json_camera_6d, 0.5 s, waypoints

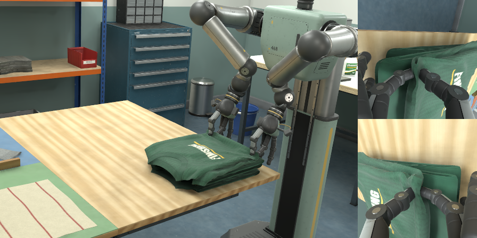R 138 57 1895, -49 87 -7, 60 39 69, 3, tips 0 -11 144, 23 87 141, 0 10 146, -23 78 145. L 279 123 1731, -48 87 -7, -60 -39 -69, 2, tips 0 10 144, 23 -78 145, 0 -9 146, -23 -78 145. Base. Camera 733, 8 -94 -32
{"right": {"position": [0.138, 0.057, 1.895], "rotation": [-0.630, -0.296, 0.718, 0.605, 0.393, 0.693], "gripper": 0.003, "thumb": [0.000, -0.011, 0.144], "index": [0.023, 0.087, 0.141], "middle": [0.000, 0.010, 0.146], "ring": [-0.023, 0.078, 0.145]}, "left": {"position": [0.279, 0.123, 1.731], "rotation": [0.633, 0.293, -0.717, -0.605, -0.390, -0.694], "gripper": 0.002, "thumb": [0.000, 0.010, 0.144], "index": [0.023, -0.078, 0.145], "middle": [0.000, -0.009, 0.146], "ring": [-0.023, -0.078, 0.145]}, "base": [0.000, 0.000, 0.000]}

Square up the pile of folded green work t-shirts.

{"right": {"position": [0.151, 0.055, 1.905], "rotation": [-0.631, -0.296, 0.717, 0.605, 0.392, 0.693], "gripper": 0.000, "thumb": [0.000, 0.007, 0.135], "index": [0.023, 0.088, 0.140], "middle": [0.000, -0.019, 0.130], "ring": [-0.023, 0.078, 0.145]}, "left": {"position": [0.292, 0.120, 1.742], "rotation": [0.635, 0.291, -0.716, -0.606, -0.387, -0.695], "gripper": 0.000, "thumb": [0.000, -0.007, 0.135], "index": [0.023, -0.077, 0.145], "middle": [0.000, 0.019, 0.130], "ring": [-0.023, -0.078, 0.145]}, "base": [-0.001, 0.000, 0.001]}
